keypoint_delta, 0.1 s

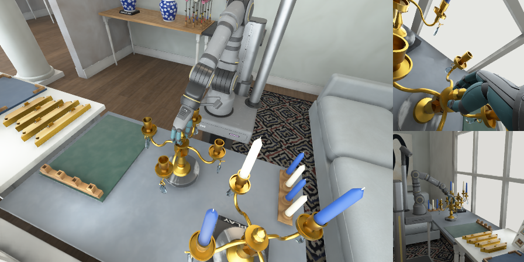R -18 463 430, 1 100 0, -62 1 -79, 20, tips 13 23 104, 20 55 105, 5 57 106. Base. Camera 656, 5 70 71, 100 -7 0

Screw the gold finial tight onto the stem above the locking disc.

R499500500497501478499501525t501511497i499494498m500491497 B500500500
